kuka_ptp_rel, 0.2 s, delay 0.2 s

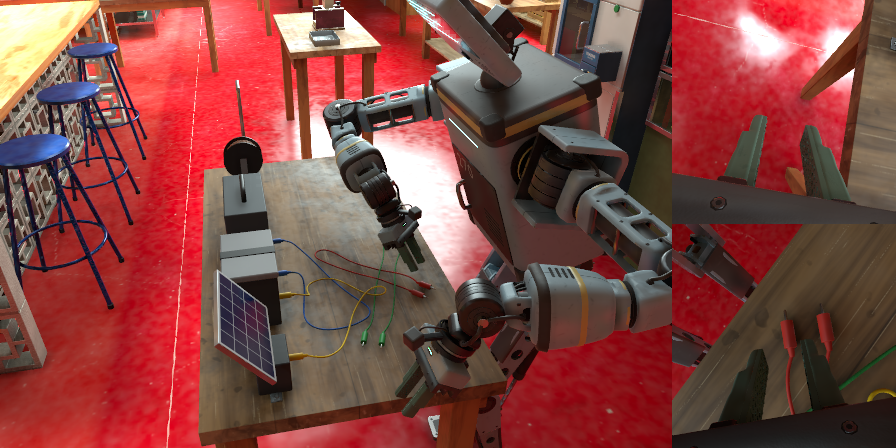R joints 97 20 -104 117 -85 55 134, 250 35 65, -40 35 -85, 68 74 -1, 30. L joints 121 99 -108 116 75 -56 20, 428 525 159, 51 0 -86, 0 -100 0, 30. Torso joints 464. Base. Camera 646 1134 903, -15 -84 -53, -98 19 -3

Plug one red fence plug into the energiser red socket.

R: PTP_REL {A1 -0.15, A2 0.34, A3 0.08, A4 0.21, A5 -0.14, A6 -0.33, A7 -0.05}
